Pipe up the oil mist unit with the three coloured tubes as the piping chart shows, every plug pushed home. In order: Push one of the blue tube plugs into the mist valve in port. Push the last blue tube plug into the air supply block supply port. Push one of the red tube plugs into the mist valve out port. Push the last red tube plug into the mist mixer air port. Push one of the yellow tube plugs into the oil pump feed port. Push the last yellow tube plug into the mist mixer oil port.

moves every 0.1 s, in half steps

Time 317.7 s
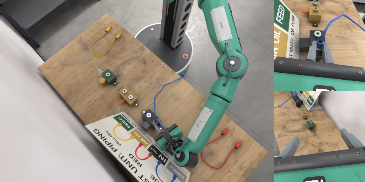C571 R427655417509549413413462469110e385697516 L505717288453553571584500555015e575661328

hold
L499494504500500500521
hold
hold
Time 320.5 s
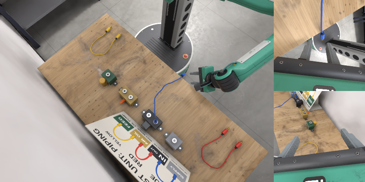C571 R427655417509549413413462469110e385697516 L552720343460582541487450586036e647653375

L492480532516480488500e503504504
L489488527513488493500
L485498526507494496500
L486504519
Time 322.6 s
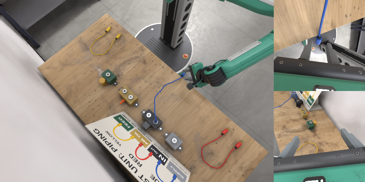C571 R427655417509549413413462469110e385697516 L547733352462583541469447579036e644652371

L489528515498498498500
L492520512
L493512508
L497504505
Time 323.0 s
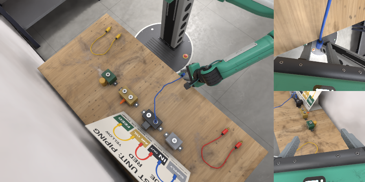C571 R427655417509549413413462469110e385697516 L545738354462583540469447579036e642653368

hold
hold
L500498502500500500464
hold
hold
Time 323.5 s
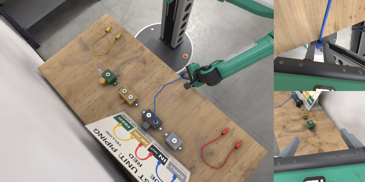C571 R427655417509549413413462469110e385697516 L545738354462583540469447579016e642653368

hold
hold
hold
L507484494498500500500
L513470485494500501500
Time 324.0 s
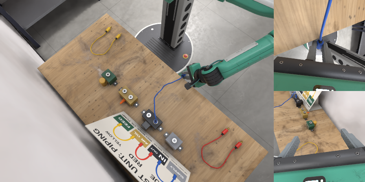C571 R426655417509549413413462469110e385697516 L546736353462584539469448580015e643653369

L517464466489498506500
L519462445482498512500e521506530
L516462423477498515500e516510525
L512466412477498515500e506510511
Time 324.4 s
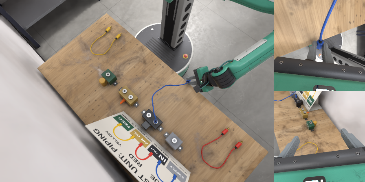C571 R427655417509549413413462469110e385697516 L549729341455584529471456585015e647653375

L504466405477498515500
L498468404477498515500
L492468406479500515500
L488468406479500515500
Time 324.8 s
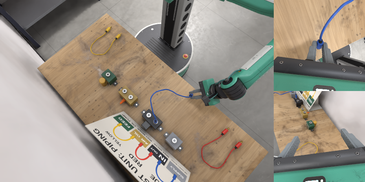C571 R427655417509549413413462469110e385697516 L549722320445582515476467591015e646655373

L482466406479500517500e477512468
L477466409481500516500e474512463
L471466410481502516500
L465468411479502517500
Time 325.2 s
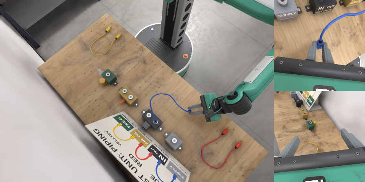C571 R427655417509549413413462469110e385697516 L544715299436576505480477595015e640656366

L459468413479502519500
L458468417480504521500
L454470420478506521500
L452472426476506523500
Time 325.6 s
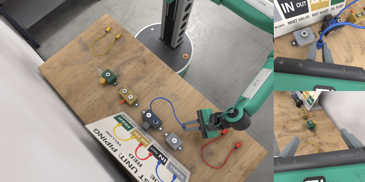C571 R427655417509549413413462470110e385697516 L533708278423564495487492599015e631655355

L457480440480506521500
L467490452485504515500
L481502469490502510500
L490508482
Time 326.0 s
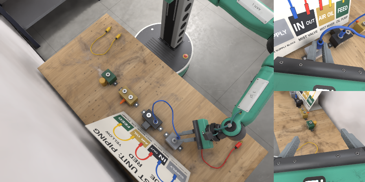C571 R426655417509549413413462469110e385697516 L527708268417555492490501600015e624655348

L496506493
hold
hold
hold
hold
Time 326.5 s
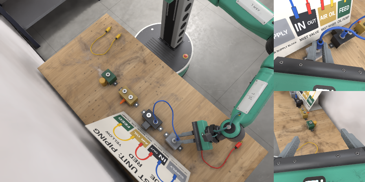C571 R427655417509549413413462469110e385697516 L527709267417555491490501600015e622655347

L494504501500500502500
L490512500503500504500
L490516500
L494514501
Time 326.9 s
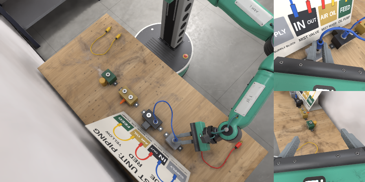C571 R426655417509549413413462469110e385697516 L525712266416554492490499600015e621655346

L498510502
L501506504
L499508504
L498512502
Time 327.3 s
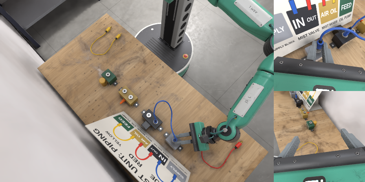C571 R427655417509549413413462469110e385697516 L525714266416554492490499600015e620656346

L500514502
L501520504
L499526504
L499520504
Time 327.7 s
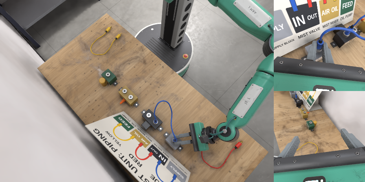C571 R427655417509548413413462469110e385697516 L525716266415553492490500599015e619656345

L499520504
L499520504
hold
L499510504
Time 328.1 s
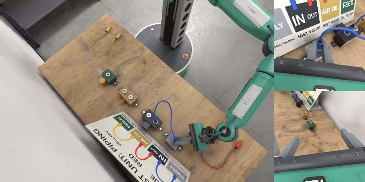C571 R427655417509548413413462470110e385697516 L525717266415553491490500599015e619656345

L499506504
L499500504
L499496504
L499494504
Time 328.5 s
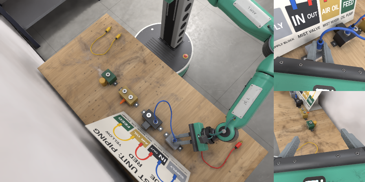C571 R427655417509549413413462469110e385697516 L525717266416554492490499599015e619656345

hold
hold
L499494504500502500521
hold
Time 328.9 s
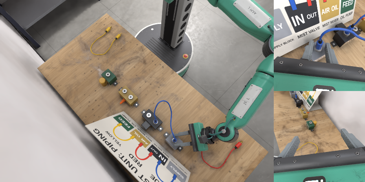C571 R427655417509549413413462469110e385697516 L525717266416554492491499600030e619656345

hold
hold
L511500502
L527500501
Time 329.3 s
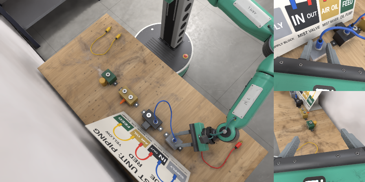C571 R426655417509549413413462469110e385697516 L526717266416554493491499600036e619656345

L544500495500498498500
L559502488500496492500
L560502483502492481500
L547500482504490472500
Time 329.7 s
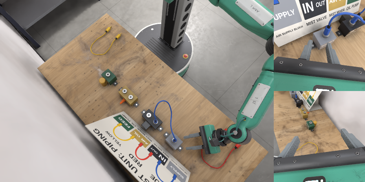C571 R427655417509549413413462469110e385697516 L538718263422562490487499599036e622656347

L536500484506488468500
L531500483505488466500
L533498483505488466500
L535496482507488466500
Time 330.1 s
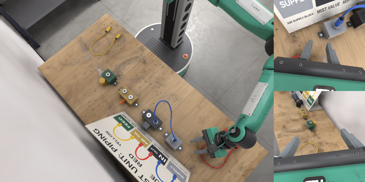C571 R426655417509549413413462470110e385697516 L546719259441580487478499597036e622655347

Re500500500 L535496482508488468500e478486482
L536496484508488468500
L536494486509486467500
L539496490511486467500
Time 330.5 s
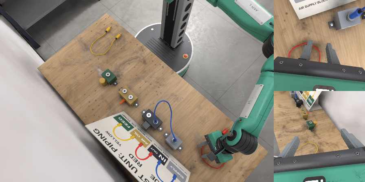C571 R427655417509549413413462469110e385697516 L554718255464592489468499595036e617652344

L541494489511488467500
L543494491511488467500
L546496494512488469500
L548494496512488469500
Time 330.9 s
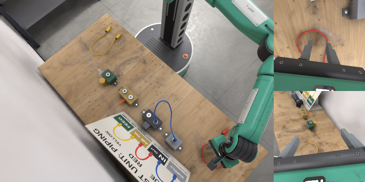C571 R427655417509549413413462469110e385697516 L564718253487599495459499591036e611650340

L549494498514488468500
L549494500516488470500
L548494504516488470500
L548494506516488470500
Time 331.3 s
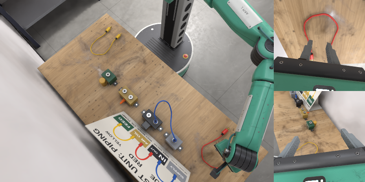C571 R427655417509549413413462470110e385696516 L574717252510599507451499587036e603648336

L549496508516488470500
L547498509516488470500
L545498509519488472500
L543500511519488472500
